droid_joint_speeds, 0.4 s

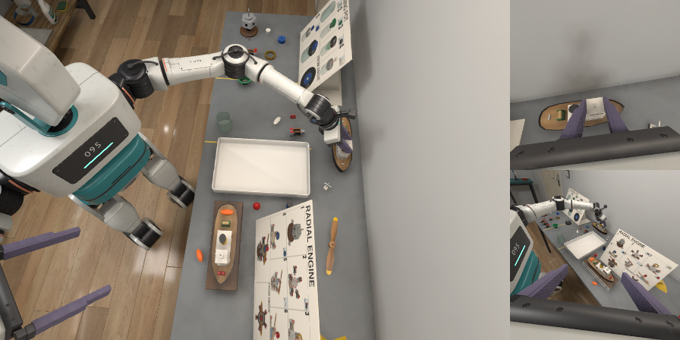R joints 89 49 -29 98 -62 101 -11, 409 -167 433, 19 73 -65, 97 -24 2, 128. L joints 87 56 -90 55 -112 56 38, 668 597 96, 51 32 -80, 53 -85 0, 39. Torso joints 284. Base. Camera 696 -9 1004, -24 32 -92, 79 61 1

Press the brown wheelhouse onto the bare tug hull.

[0.00, 0.00, 0.00, 0.00, 0.00, 0.00, 0.00, 0.00, -0.07, -0.02, -0.01, -0.04, -0.01, -0.08, -0.01, 1.00, 0.000, 0.000, 0.000, 0.000]
